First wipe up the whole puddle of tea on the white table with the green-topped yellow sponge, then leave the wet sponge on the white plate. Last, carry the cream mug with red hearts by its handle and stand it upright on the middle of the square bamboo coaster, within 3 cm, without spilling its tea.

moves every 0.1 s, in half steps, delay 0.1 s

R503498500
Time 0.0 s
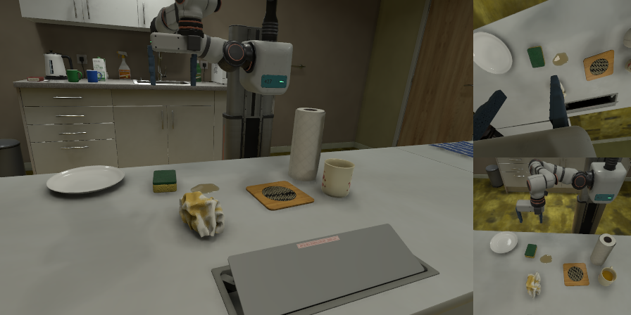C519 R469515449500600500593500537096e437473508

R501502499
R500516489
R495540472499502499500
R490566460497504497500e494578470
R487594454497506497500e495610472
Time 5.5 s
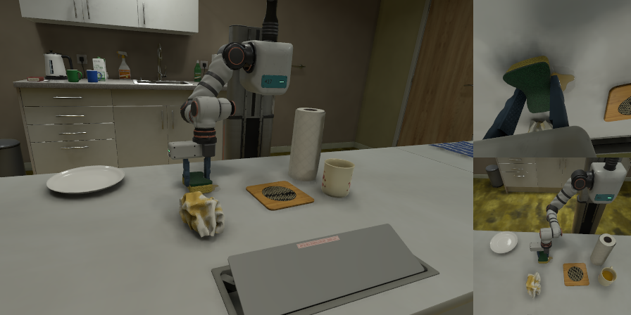C519 R482584441502600492590502543049e461543509

R542506518
R548506499
R545504480
R535504467
R518504458
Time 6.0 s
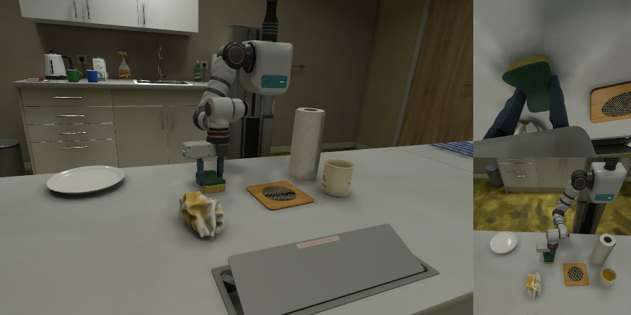C519 R492584440502600493590501543048e476549507

R502504455
R482504460
R466504469
R457504489
R454504507
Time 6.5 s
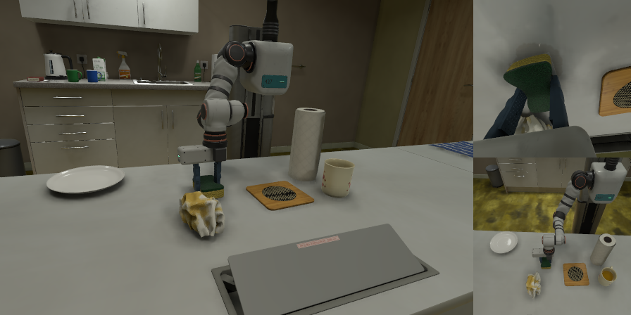C519 R487584431503600493590500544048e475546500

R462504527
R476504539
R500504541
R520504533
R529504511
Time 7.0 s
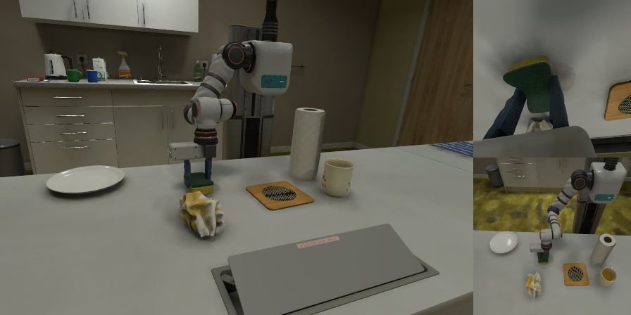C519 R483584439502600492590501543048e465545507

R527504491
R517504489
hold
hold
R503504500
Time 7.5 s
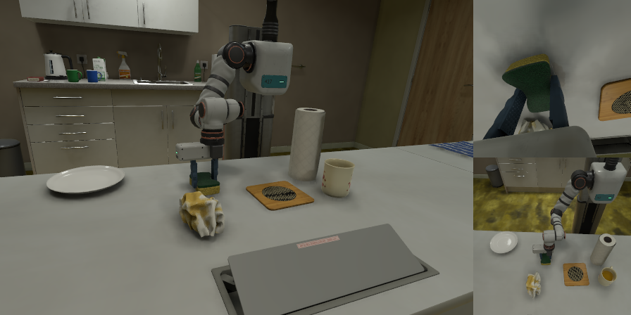C519 R486584438502600493590501543048e470547505

R501502499
R497488497500502497500
R488470492500504497500
R464452482500506500500
R442444470500508500500
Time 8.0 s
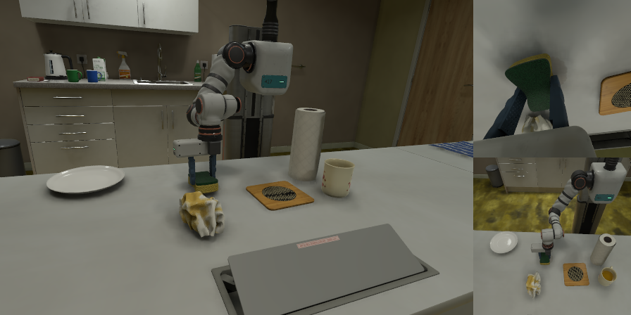C519 R483578435503600493591500541048e465542503

R425450463500508500500
R414458463497510500500
R408468469496514501500
R405478474496516501500
R400486481497518500500
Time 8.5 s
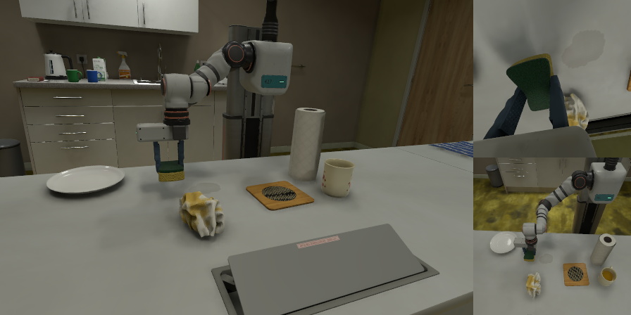C519 R459568426503600492595499531048e451526498

R399494488499522501500
R398502497497524503500
R398508505497526503500
R398512513496528501500
R400518519496530501500
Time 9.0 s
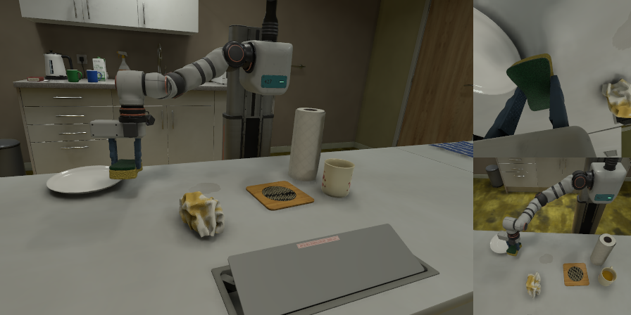C519 R430569425502599489600499508048e445517498

R403526528497532503500
R410534532497534503500
R421542533497532503500
R435546530498528504500
R460540521498518504500
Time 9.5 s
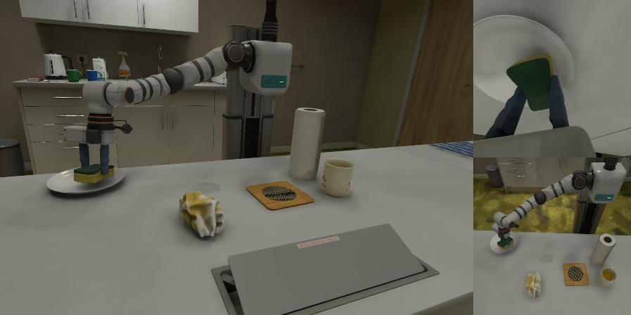C519 R406579432498599486598498478048e446516496

R484530512500510503500
hold
R507510504
hold
hold
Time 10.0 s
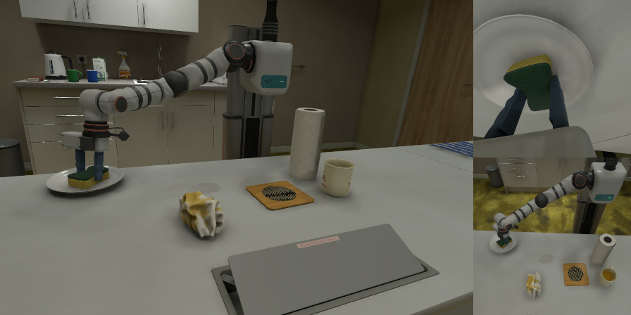C519 R404582433496599486597500474048e449517493

R510504502501500499517
R515504502501500499531
R520502501
R524498499
hold
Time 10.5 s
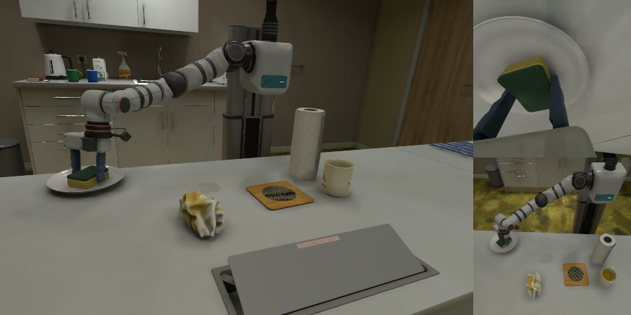C519 R406582432496599486596500474079e447518496

R510498505
hold
hold
hold
hold
